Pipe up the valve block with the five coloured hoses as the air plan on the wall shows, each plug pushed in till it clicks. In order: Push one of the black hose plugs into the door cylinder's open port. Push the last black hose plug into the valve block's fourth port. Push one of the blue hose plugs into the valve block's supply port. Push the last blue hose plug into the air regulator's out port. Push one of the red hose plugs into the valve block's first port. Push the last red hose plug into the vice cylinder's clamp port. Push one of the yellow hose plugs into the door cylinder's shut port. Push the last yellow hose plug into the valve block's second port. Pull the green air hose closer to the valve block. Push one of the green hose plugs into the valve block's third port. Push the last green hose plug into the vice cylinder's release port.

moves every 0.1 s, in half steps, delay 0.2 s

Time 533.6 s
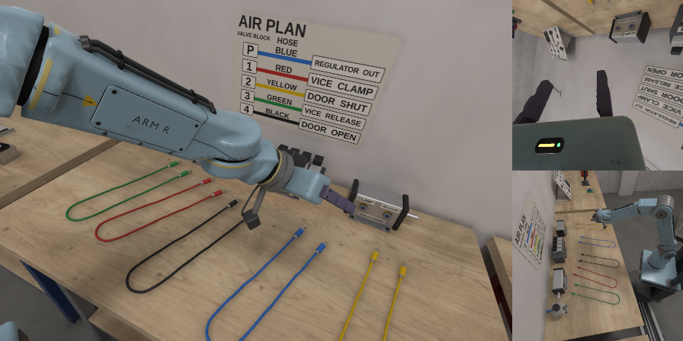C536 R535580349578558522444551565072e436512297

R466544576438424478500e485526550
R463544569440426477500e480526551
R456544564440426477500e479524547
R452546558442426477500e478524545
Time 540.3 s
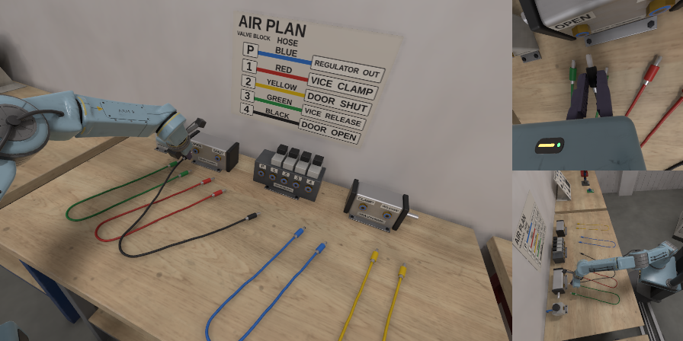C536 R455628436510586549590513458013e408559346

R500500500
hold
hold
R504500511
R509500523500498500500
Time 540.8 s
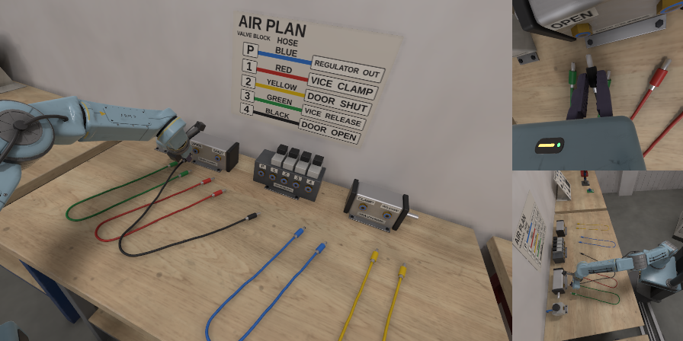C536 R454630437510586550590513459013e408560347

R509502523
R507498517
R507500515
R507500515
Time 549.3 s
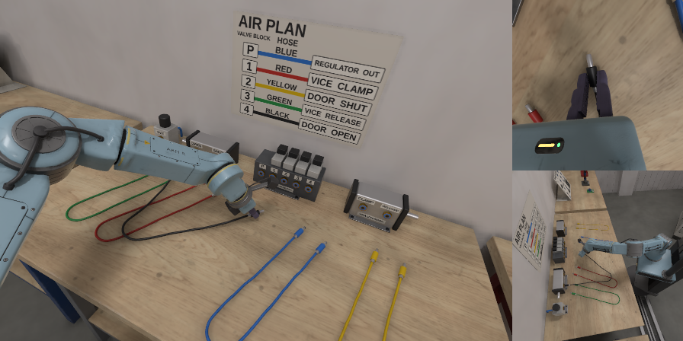C536 R514634384545586522546498411013e427555336

R553468510490470492500
R551484508490468490500
R549492509490468490500
R549496509490466490500
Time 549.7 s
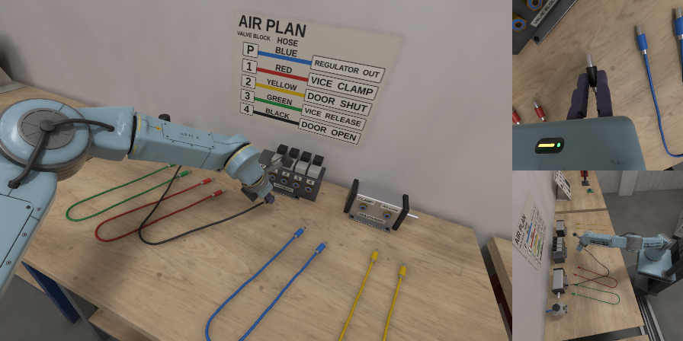C536 R525623387546585525563489423012e437552334

R549500509490466490500
R548498507490468490500
R549500509490468490500
R552514514492472491500
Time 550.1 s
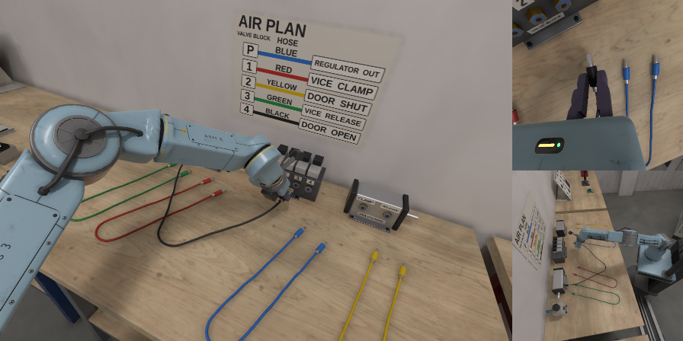C536 R536622388546583531579478442012e448554333

R551528520495478493500
R539532523495486497500
R524530520498494498500
R510518510
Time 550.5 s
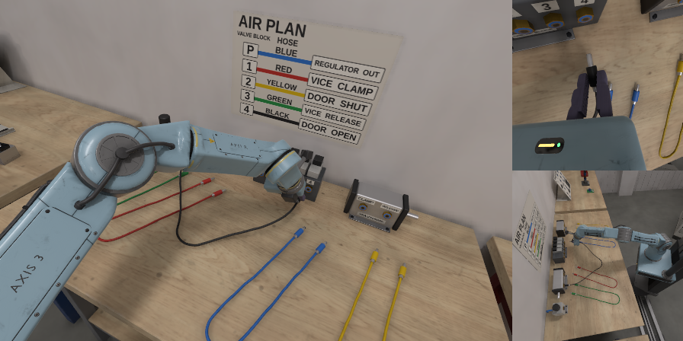C536 R546626392544583534587470460012e460561332

hold
hold
hold
hold
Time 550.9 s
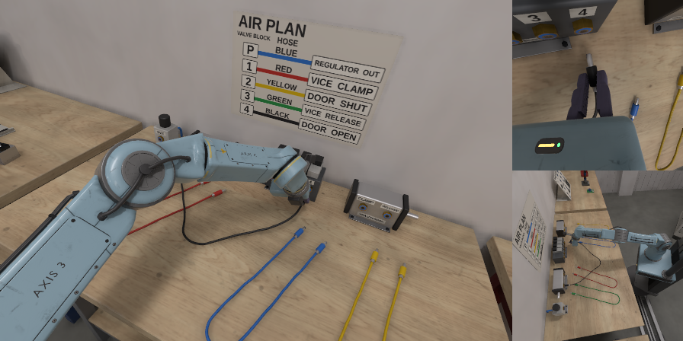C536 R549629394544583535587470461012e461564333

hold
hold
hold
hold
hold
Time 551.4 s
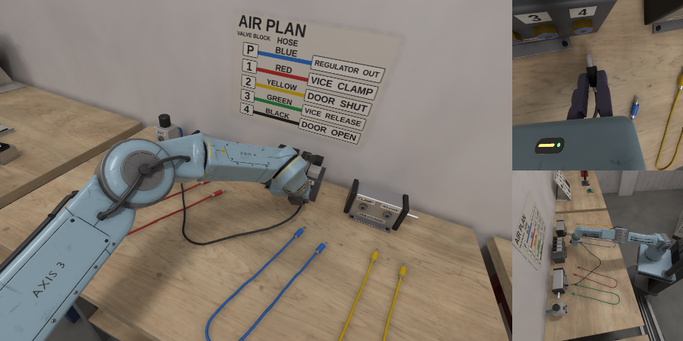C536 R549629394544583535587470461012e461564333

hold
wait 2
R505500513
R511498524
R511500526
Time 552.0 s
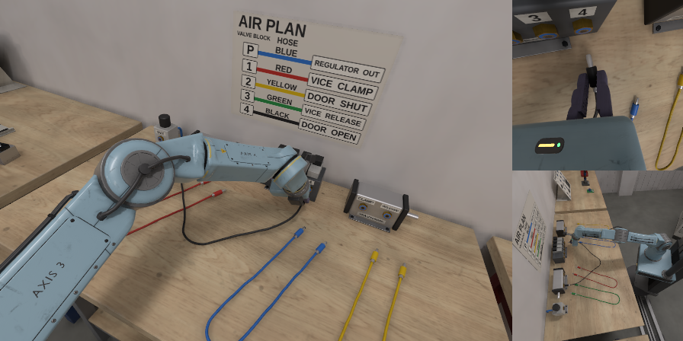C536 R549629394544583535587470461013e462565333

R508500521500500500500
R507500517
R507500515
R507500517
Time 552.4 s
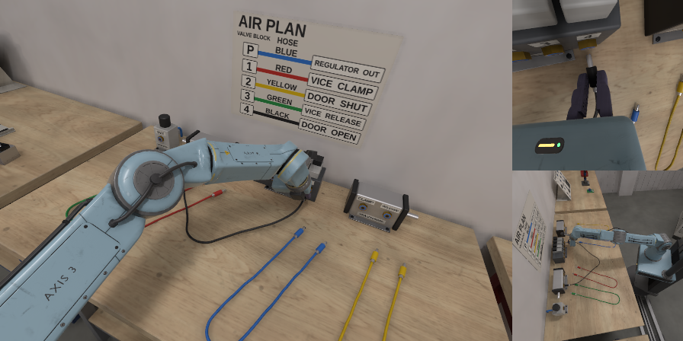C536 R551629399544583534587470461013e466571333

R508500519
R509500523
R508500521
R506502519
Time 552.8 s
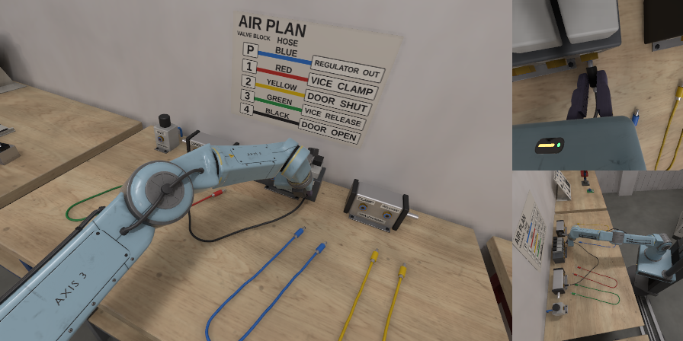C536 R553628403544583534587470461012e470576333

R504502511
R502500508
R500500502
R498500498
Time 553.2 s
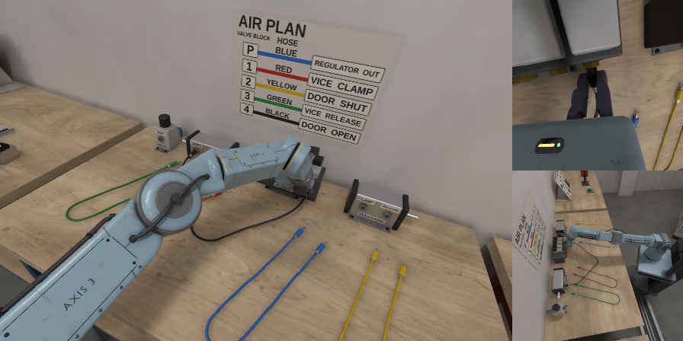C536 R553628404544584533587470461013e471577332

R495500495
hold
hold
R497500495498500502514
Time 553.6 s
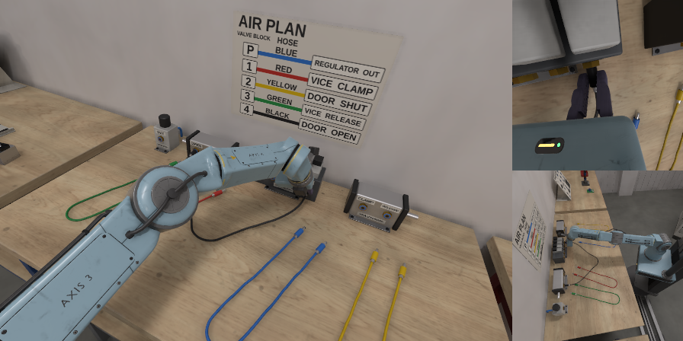C536 R553629404545582535587470460012e469576333

R499498494498500502509
hold
R500496498
R495482493
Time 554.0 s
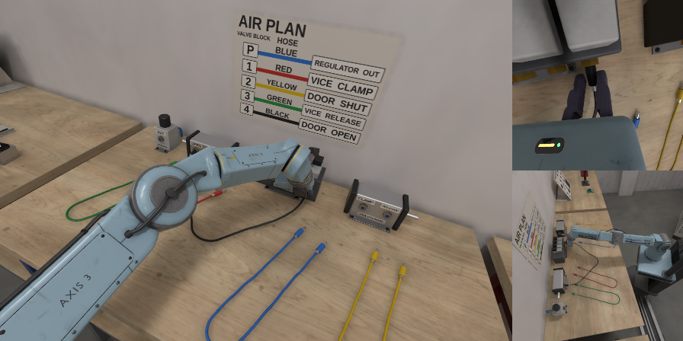C536 R553628403544583534587470460022e469575333

R487462486
R478448470500502502500
R472448451503508505512
R472472432506516511500
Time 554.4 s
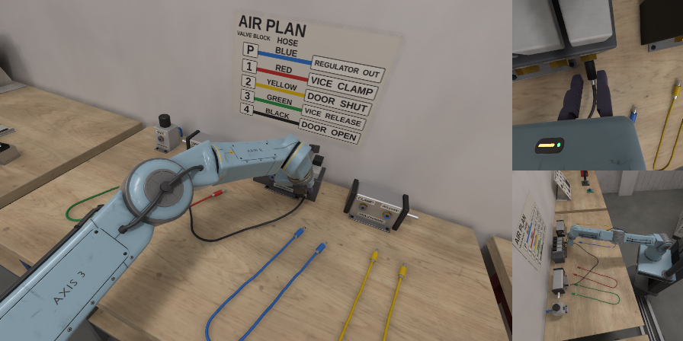C536 R551623401544583534587470460022e465567332

R478500421509522516500
R483516414512524520500
R481520414514524520500
R481530416512524520500
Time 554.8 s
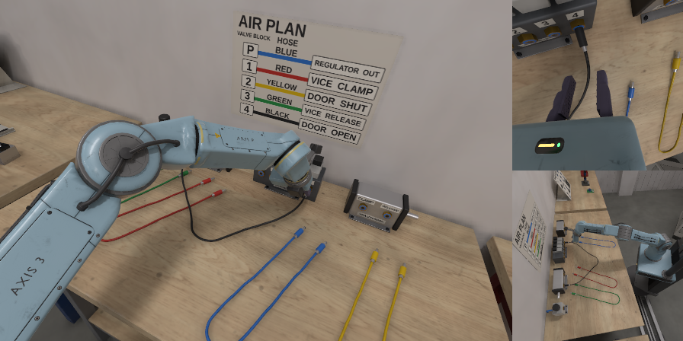C536 R546619385540585534583481448034e457551328

R483536424509520516500
R489532443507514513500
R493522463504510509500
R496512482
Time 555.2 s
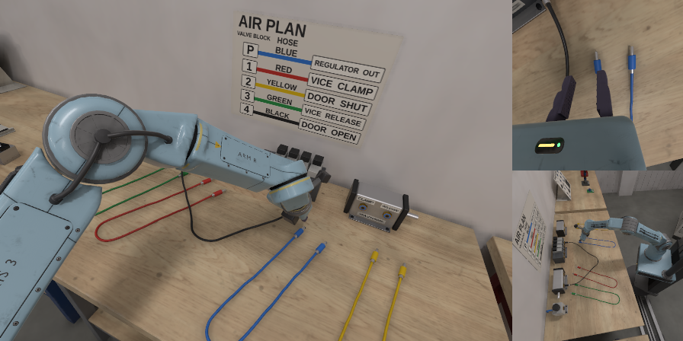C536 R542625368535587536575497434034e458542322

hold
hold
R500500500
hold
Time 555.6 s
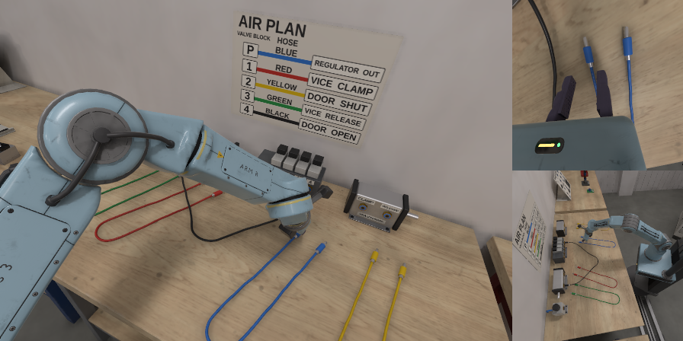C536 R541627365533587536573500432034e459541321

hold
R505520513502500500493
R511538526
R516546527502500498500
R512538520
R511534514
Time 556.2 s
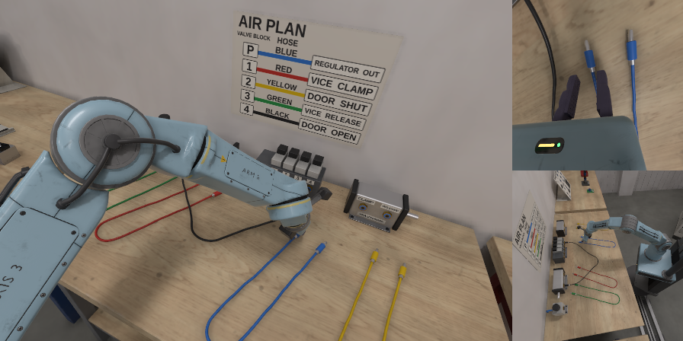C536 R543633368534587536573500432027e462547323

R511530512
R505518507
R499506506
hold
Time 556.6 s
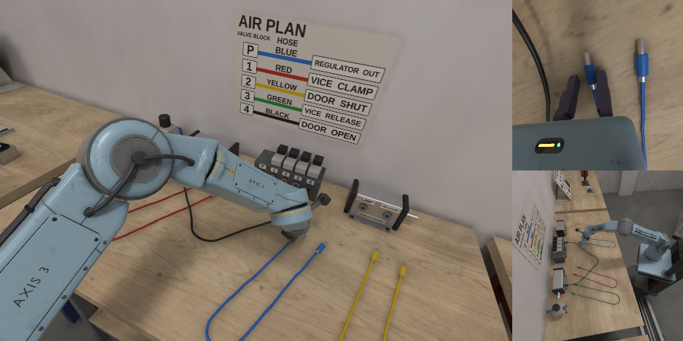C536 R545640371534587537573500432027e465552325

hold
R500500500500500500473
hold
hold
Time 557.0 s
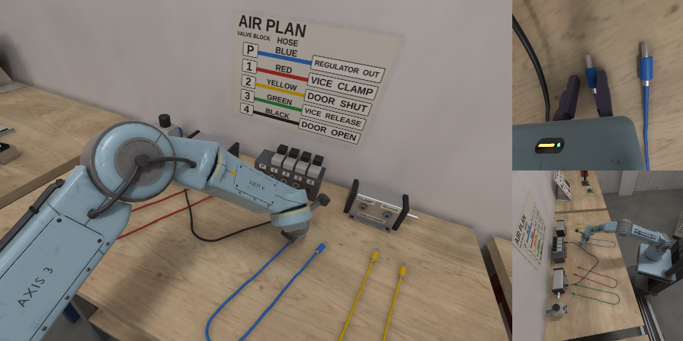C536 R545640372534586537573500432027e464552326

hold
hold
hold
R498496500
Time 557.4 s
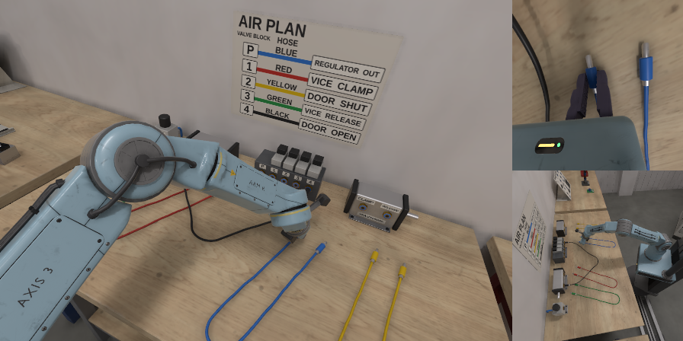C536 R545640372534586537573500432013e464552326

R495478505500498500500
R490454512500496500500
R480432522500494500500
R470420534500494500500
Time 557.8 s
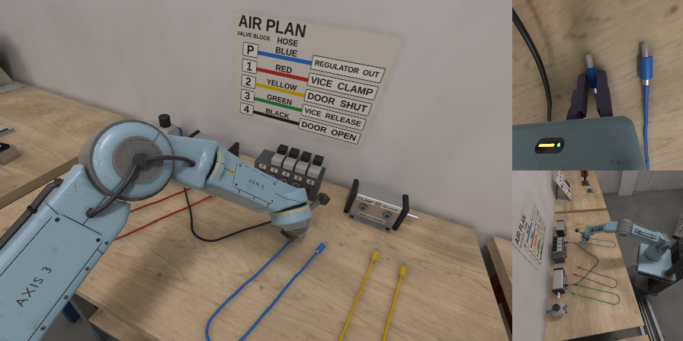C536 R544637373534586537574500433013e462550325

R453432552500488500500
R440452565500482500500
R431474573498480500500
R427488576500478500500
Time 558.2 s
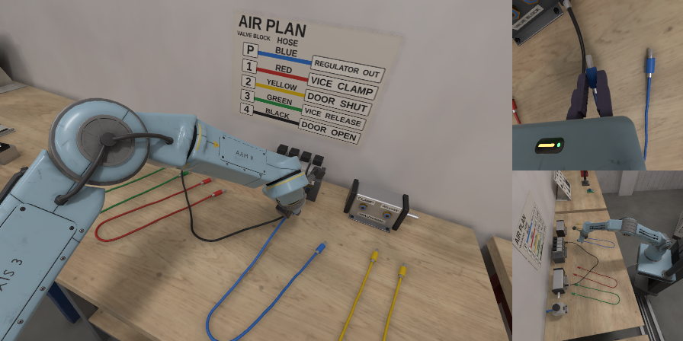C536 R535622382531586540579500439013e454545325

R426498578500478500500
R428504578500480500500
R445526570500484500500
R463544560500488500500
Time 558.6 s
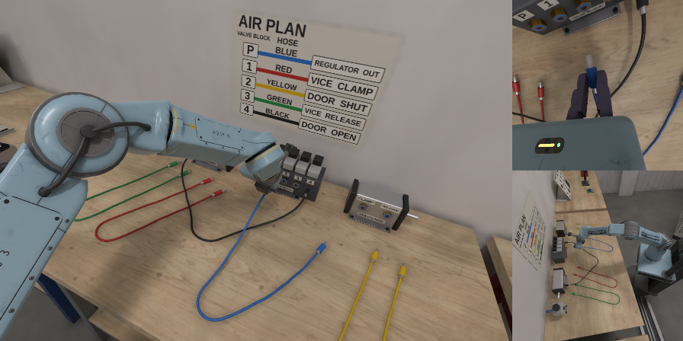C536 R520619398524587544588500452013e447547329

R482548544
R493536526
R498520511
hold
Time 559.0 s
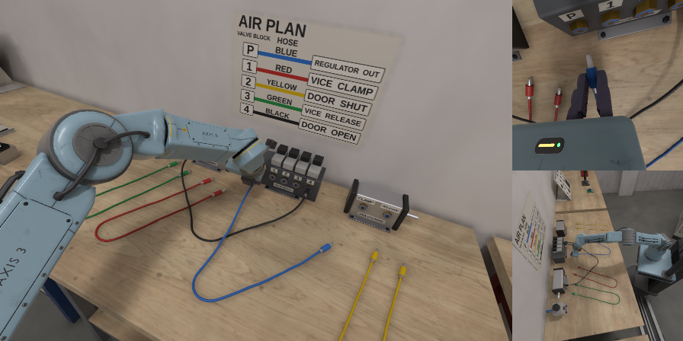C536 R513628410521587545591499459013e447556334

R500500500
hold
hold
R504500511500498500500
R509498525
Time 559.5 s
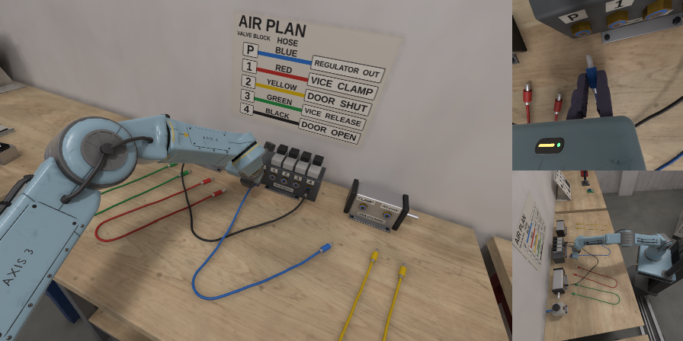C536 R512630411521587545591500458013e447557334

R511500524
R510500520
R507500517
R505500517
